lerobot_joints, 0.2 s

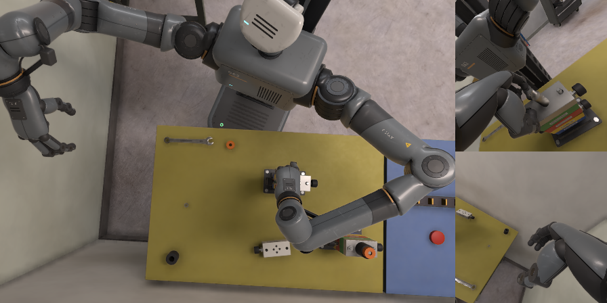R joints 66 94 -7 99 115 -103 23, 449 -332 472, -6 16 -98, 94 33 0, 61, tips 17 8 124, 27 85 125, 6 86 124, -13 40 66. L joints 104 90 -102 116 -41 97 59, 340 203 185, -1 -1 -100, 94 34 -1, 10, tips 18 -27 108, 25 -63 109, 6 -44 71, -13 -40 64. Torso joints 545. Base. Camera 410 36 1126, -8 -4 -100, -40 92 0
{"right_j1.pos": 66.3, "right_j2.pos": 94.1, "right_j3.pos": -6.6, "right_j4.pos": 99.3, "right_j5.pos": 115.0, "right_j6.pos": -103.2, "right_j7.pos": 23.4, "right_grip.pos": 63, "right_thumb_x.pos": 16.8, "right_thumb_y.pos": 8.4, "right_thumb_z.pos": 123.5, "right_index_x.pos": 27.1, "right_index_y.pos": 85.3, "right_index_z.pos": 124.8, "right_middle_x.pos": 5.6, "right_middle_y.pos": 85.5, "right_middle_z.pos": 124.3, "right_ring_x.pos": -13.1, "right_ring_y.pos": 40.0, "right_ring_z.pos": 66.4, "left_j1.pos": 103.7, "left_j2.pos": 89.7, "left_j3.pos": -102.1, "left_j4.pos": 115.6, "left_j5.pos": -40.7, "left_j6.pos": 96.7, "left_j7.pos": 59.0, "left_grip.pos": 10, "left_thumb_x.pos": 18.1, "left_thumb_y.pos": -27.2, "left_thumb_z.pos": 108.4, "left_index_x.pos": 25.4, "left_index_y.pos": -63.1, "left_index_z.pos": 108.8, "left_middle_x.pos": 5.6, "left_middle_y.pos": -43.9, "left_middle_z.pos": 71.5, "left_ring_x.pos": -13.2, "left_ring_y.pos": -40.1, "left_ring_z.pos": 63.8, "t1.pos": 544.9, "forward.pos": 0.0, "left.pos": 0.0, "turn_left.pos": 0.0}

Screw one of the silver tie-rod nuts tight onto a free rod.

{"right_j1.pos": 65.7, "right_j2.pos": 94.5, "right_j3.pos": -6.2, "right_j4.pos": 99.2, "right_j5.pos": 115.3, "right_j6.pos": -103.0, "right_j7.pos": 23.1, "right_grip.pos": 63, "right_thumb_x.pos": 16.7, "right_thumb_y.pos": 8.7, "right_thumb_z.pos": 123.5, "right_index_x.pos": 26.7, "right_index_y.pos": 86.0, "right_index_z.pos": 124.8, "right_middle_x.pos": 5.6, "right_middle_y.pos": 86.2, "right_middle_z.pos": 124.2, "right_ring_x.pos": -13.3, "right_ring_y.pos": 40.3, "right_ring_z.pos": 66.1, "left_j1.pos": 103.8, "left_j2.pos": 86.6, "left_j3.pos": -101.6, "left_j4.pos": 114.8, "left_j5.pos": -39.7, "left_j6.pos": 95.3, "left_j7.pos": 60.5, "left_grip.pos": 7, "left_thumb_x.pos": 17.2, "left_thumb_y.pos": -30.3, "left_thumb_z.pos": 107.3, "left_index_x.pos": 25.2, "left_index_y.pos": -62.9, "left_index_z.pos": 108.8, "left_middle_x.pos": 5.6, "left_middle_y.pos": -43.7, "left_middle_z.pos": 72.6, "left_ring_x.pos": -13.2, "left_ring_y.pos": -40.1, "left_ring_z.pos": 64.9, "t1.pos": 544.9, "forward.pos": -0.1, "left.pos": 0.0, "turn_left.pos": 0.0}
